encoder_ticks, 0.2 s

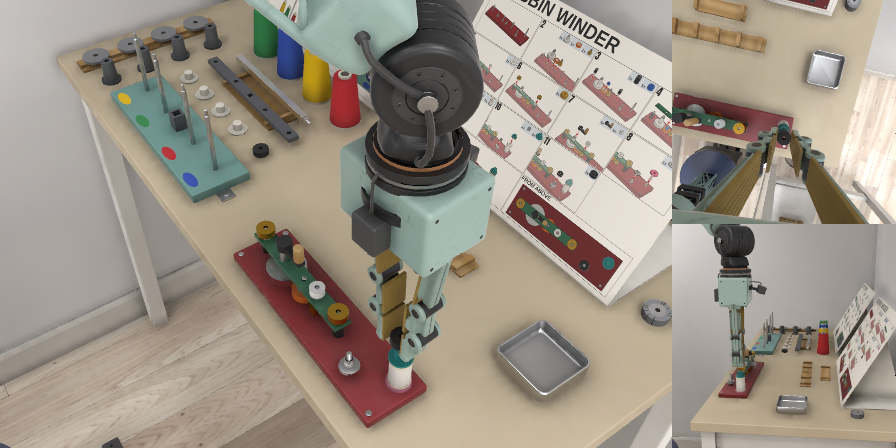R joints 36 38 95 0 47 -40, 687 -476 944, 0 0 -100, 8 -100 0, 25. Torso joints 57. Camera 358 -846 1602, 39 59 -71, 83 -56 -1
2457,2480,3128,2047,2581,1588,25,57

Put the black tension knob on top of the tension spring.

2454,2472,3140,2047,2583,1374,16,57
